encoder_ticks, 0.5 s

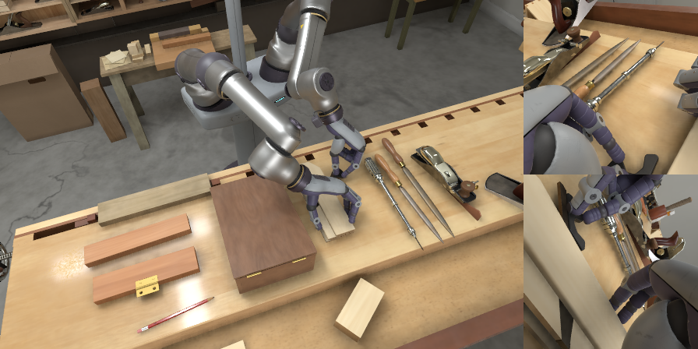R joints -5 55 46 21 47 -99, 743 -153 921, 49 -3 -87, 19 98 7, 66, tips 17 9 137, 26 92 138, 6 93 138, -15 84 134. L joints -35 52 85 -63 50 128, 638 -46 928, 17 -31 -93, -69 -72 12, 0, tips 18 -41 138, 23 -63 137, 6 -32 82, -11 -28 70. Camera 1046 -502 1674, -55 28 -79, 52 85 -5
1992,2677,2574,2289,2582,920,66,17,9,137,26,92,138,6,93,138,-15,84,134,1655,2638,3013,1329,2613,3506,0,18,-41,138,23,-63,137,6,-32,82,-11,-28,70

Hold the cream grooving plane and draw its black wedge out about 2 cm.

1993,2673,2585,2296,2568,915,52,18,44,132,24,66,134,5,77,135,-15,84,134,1651,2649,2985,1355,2633,3481,0,20,-73,123,21,-37,124,5,-32,78,-11,-28,70
